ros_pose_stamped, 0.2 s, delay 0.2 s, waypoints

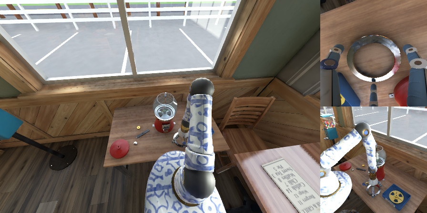R 388 -88 23, 0 0 -100, 71 70 0, 142, tips 0 -82 146, 71 41 146, -71 41 147. Base. Head -7 49. Camera 18 142 883, 66 -8 -75, -12 -99 0
pose: {position: {x: 0.3882, y: -0.0880, z: 0.0231}, orientation: {x: -0.387, y: -0.922, z: 0.000, w: 0.001}}
gripper: {position: 0.1421}
thumb: {thumb_x: 0.0000, thumb_y: -0.0823, thumb_z: 0.1465}
index: {index_x: 0.0710, index_y: 0.0407, index_z: 0.1465}
middle: {middle_x: -0.0712, middle_y: 0.0410, middle_z: 0.1469}
base: {forward: 0.0000, left: 0.0000, turn_left: 0.000}
head: {pan: -0.121, tilt: 0.849}

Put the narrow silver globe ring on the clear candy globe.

pose: {position: {x: 0.3882, y: -0.0880, z: 0.0131}, orientation: {x: -0.380, y: -0.925, z: -0.001, w: -0.001}}
gripper: {position: 0.1416}
thumb: {thumb_x: 0.0000, thumb_y: -0.0793, thumb_z: 0.1465}
index: {index_x: 0.0685, index_y: 0.0392, index_z: 0.1465}
middle: {middle_x: -0.0688, middle_y: 0.0394, middle_z: 0.1469}
base: {forward: 0.0001, left: 0.0001, turn_left: -0.001}
